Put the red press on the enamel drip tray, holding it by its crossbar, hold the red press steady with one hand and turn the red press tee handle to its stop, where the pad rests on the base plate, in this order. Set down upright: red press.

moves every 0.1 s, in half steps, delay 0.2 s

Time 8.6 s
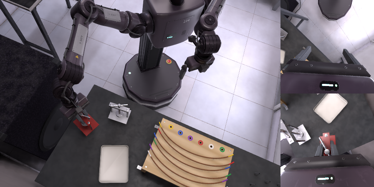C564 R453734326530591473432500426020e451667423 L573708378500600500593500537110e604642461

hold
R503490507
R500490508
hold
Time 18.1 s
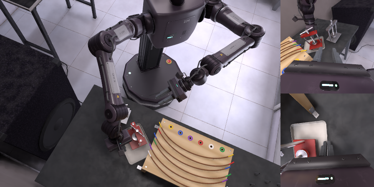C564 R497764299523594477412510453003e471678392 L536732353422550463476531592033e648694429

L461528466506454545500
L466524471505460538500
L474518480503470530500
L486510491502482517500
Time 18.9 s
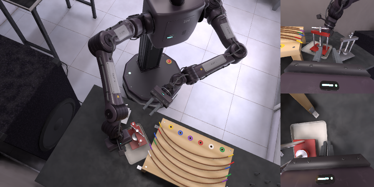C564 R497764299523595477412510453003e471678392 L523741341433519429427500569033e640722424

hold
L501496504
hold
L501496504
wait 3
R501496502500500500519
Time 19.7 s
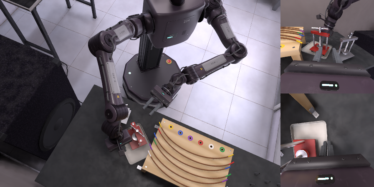C564 R497764299523595477412510453003e471678392 L523741342433519429427500569033e640721424

hold
hold
hold
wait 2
R499488506
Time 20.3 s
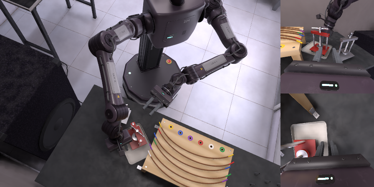C564 R498763299523594477412510453022e471678392 L523741342433519429427500569033e640721424

R496466507
R492438506500500500478
R489416510
R487404511500502500500
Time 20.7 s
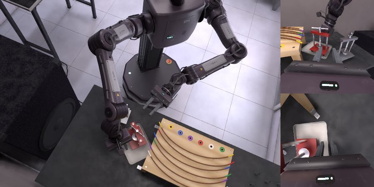C564 R497759300523595477412510453022e471676393 L523741342432519429427500569033e640721424

R488402509
R497416514502504500500 L493500494
R513440524505508503500 L480504479
R528466531509514506500 L467508464
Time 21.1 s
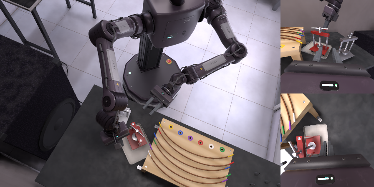C564 R494739301523594476412510454000e472669397 L523741342432519429427500569033e640721424

R541486536510518509500 L457512455
R543494537510516509500 L459512455
R539496534510514509500e523498491 L467508466
R529496525507510506500e515504487 L478502478
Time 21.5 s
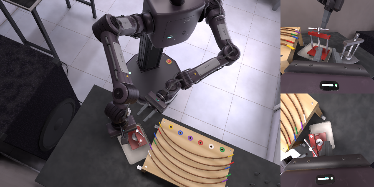C564 R501732308516597480407509465000e477663400 L515744333432519429428500569033e630722420

hold
R503498507
hold
hold
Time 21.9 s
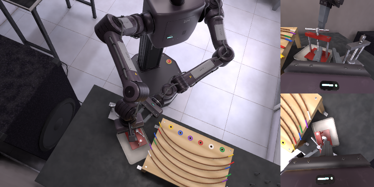C564 R505732311512598483405507471000e479662399 L511744329432519429427500569033e622723419

hold
hold
R500498500
hold
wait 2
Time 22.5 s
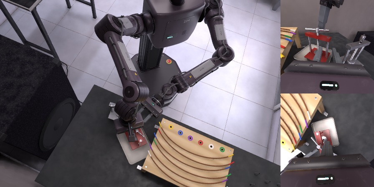C564 R505732311512598484405507471000e479662399 L511744329432519429427500569033e623723419

L488502489
L477504476
L471506473
L476504478
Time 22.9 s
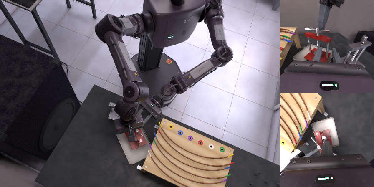C564 R505732311512598484405507470000e479662399 L510745327432519429427500569033e621723419

L488502489
hold
hold
L501496502500500502467
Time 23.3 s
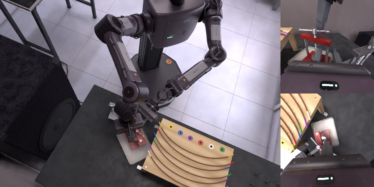C564 R505732311512598484405507470000e479662399 L505746322432519429427500569033e612723418

hold
hold
hold
hold
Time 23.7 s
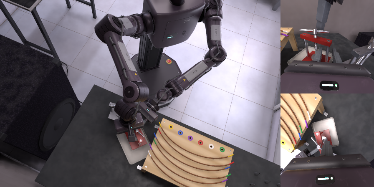C564 R505732311512598484405507470000e479662399 L505746322432518429427499569033e612724418

hold
hold
hold
R502498509
R502498533
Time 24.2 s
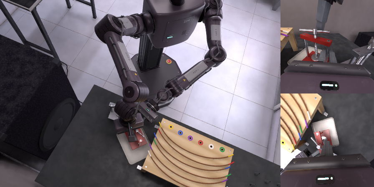C564 R505732311512598484405507470000e479662399 L505746322432518429427500569010e612724418

R507496557
R528496558
R552498541
R566500507 L501498502500500500500
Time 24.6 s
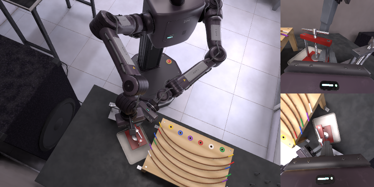C564 R506732319512598483405507471000e474662403 L505746322432518429427500569010e612724418

R563498476
R539498449e561516451
R508498438
R472500446
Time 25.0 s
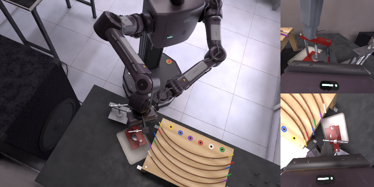C564 R519732318512598484405506471000e478661401 L505746322432518429427500569010e612724418

R447498465
R436498499
R440498529
R462498555
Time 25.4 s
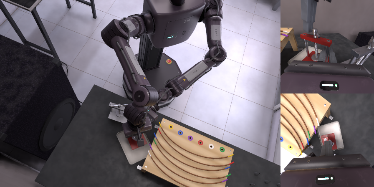C564 R512732308512598484405507470000e485664395 L505746322432518429427500569010e612723418

R494498568
R529498562 L503498503
R554498541
R566500507502500500500 L501498502
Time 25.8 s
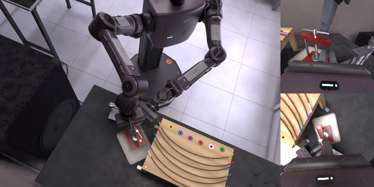C564 R506732319513598483405507471000e472663402 L505746322432518429427500569010e612724418

R563498476
R539498449
R508498438
R472498446
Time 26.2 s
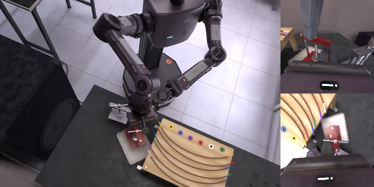C564 R518733319512598484405507471000e477662400 L505746322432518429427500569010e612724418

R446498467
R436498499
R440498529
R464498555
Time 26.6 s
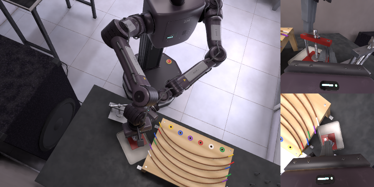C564 R512733308512598484405507470000e485664395 L505746322432518429427500569010e612723418

R494498568
R529498560
R554498539
R566500507
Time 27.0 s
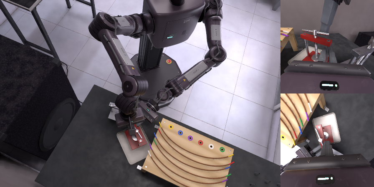C564 R506733317512598483405507471000e473663402 L505746322432518429427500569010e612724418

R563498478
R538498451
R508498438
R474498445
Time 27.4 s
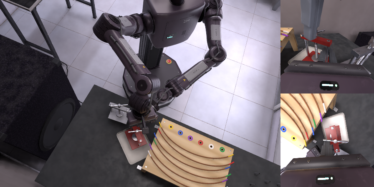C564 R519733318512598484405507471000e477662400 L505746322432518429427500569010e612724418

R447498465
R434498499
R439500525
R463500526
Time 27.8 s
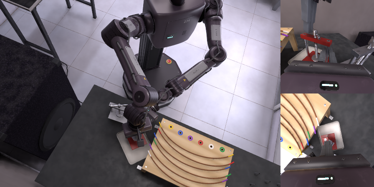C564 R512733308512598484405507470000e485664395 L505746322432519429427500569010e612723418

R489498512
hold
R503498503
R502498509
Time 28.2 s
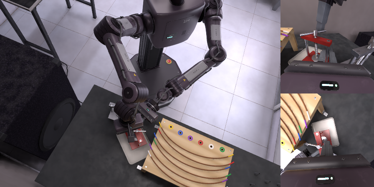C564 R505733311512598484405507471000e478664398 L505746322432518429427500569010e612724418

R502496533
R507496559
R529498562
R554498541
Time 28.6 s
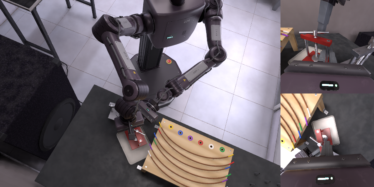C564 R505733313512598484405507471000e476663400 L505746322432518429427500569010e612724418

R566500507
R563498476
R537498449
R506498438
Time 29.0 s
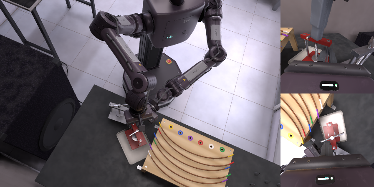C564 R516733320512598484405507471000e474662402 L505746322432518429427500569010e612724418

R472498446e535524463
R446498467
R436498499
R440498529
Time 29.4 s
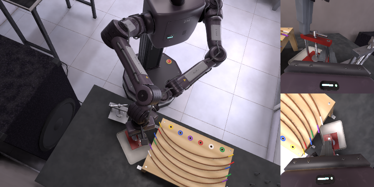C564 R515733308512598484405507470000e485664395 L505746322432518429427500569010e612723418

R459498542
R482498543
R498500536
R506498528
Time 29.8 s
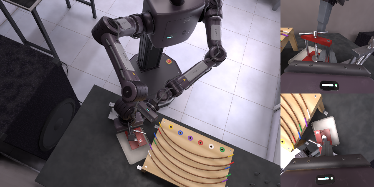C564 R505733313513598483405507471000e476665398 L505746322432518429427500569010e612724418

R505498515
R503498507
hold
hold
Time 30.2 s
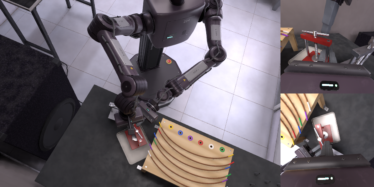C564 R505733318512598483405507471000e471665402 L505746322432518429427500569010e612724418

hold
R526498522
R553498535
R566498516
R566496483
R544498453
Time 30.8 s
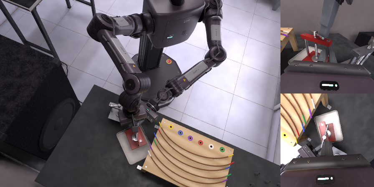C564 R510733321512598484405507471000e471664402 L505746322432518429427500569010e612724418

R515498438
R476498443
R448498461
R435498497
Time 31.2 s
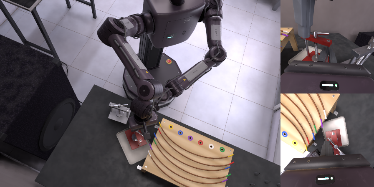C564 R519733315512598484405507471000e483664396 L505746322432518429427500569010e612724418

R438498529
R457498541
R482498541
R498498536
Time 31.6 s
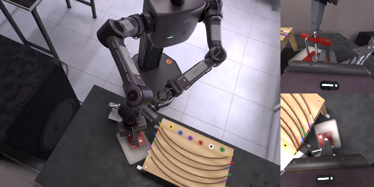C564 R507733310512598484405507471000e479665397 L505746322432518429427500569010e612723418

R504498528 L501498502
R504498517
hold
hold
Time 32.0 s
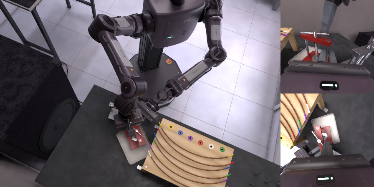C564 R504733317512598483405507471000e472664401 L505746322432518429428500569010e613724418

hold
R503498497
R499498485 L502498499502498500523
R501498488
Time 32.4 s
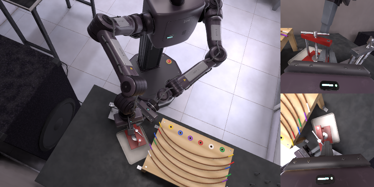C564 R504733317512598482405506471000e471664402 L505746323432518429428500569010e613724418

R501498496
L502498500
hold
R501498502
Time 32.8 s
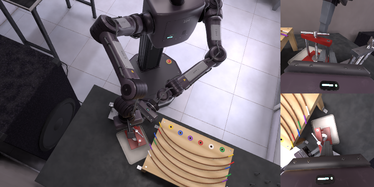C564 R504733315512598484405507471000e474664400 L505746322432519429428500569010e612723418

R500498500 L503498507
R491496488 L516494520
R480494471498498500522 L535490537
R467494457493488494500 L553484554
